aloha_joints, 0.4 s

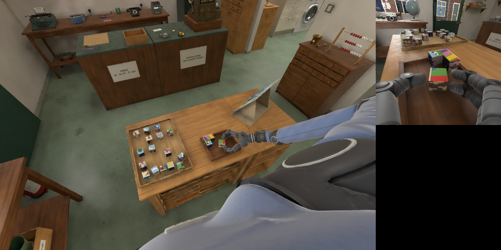R joints 23 77 -86 85 20 42 142, 534 -539 49, 51 76 -41, 83 -55 0, 49, tips 0 -37 160, 15 35 162, -15 35 162. Torso joints 908. Base. Head -28 50. Camera 121 -47 959, 57 -30 -77, -47 -88 0
[0.403, 1.342, -1.499, 1.491, 0.345, 0.730, 2.481, 0.32, 0.000, -0.037, 0.160, 0.015, 0.035, 0.162, -0.015, 0.035, 0.162, 0.908, 0.000, 0.000, 0.000, -0.488, 0.874]

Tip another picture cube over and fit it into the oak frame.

[0.404, 1.348, -1.498, 1.498, 0.342, 0.728, 2.481, 0.35, 0.000, -0.038, 0.161, 0.015, 0.037, 0.164, -0.015, 0.037, 0.163, 0.908, 0.000, 0.000, 0.000, -0.487, 0.874]
